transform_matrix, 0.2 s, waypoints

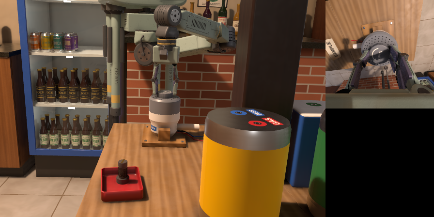R 659 -43 181, 0 0 -100, -40 -92 0, 53. Camera 1733 -359 427, -93 27 -27, 27 96 3
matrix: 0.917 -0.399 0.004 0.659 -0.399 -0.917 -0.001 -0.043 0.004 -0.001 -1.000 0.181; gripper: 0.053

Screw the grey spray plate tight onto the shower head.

matrix: 0.898 -0.439 0.004 0.658 -0.439 -0.898 -0.001 -0.043 0.004 -0.001 -1.000 0.181; gripper: 0.072
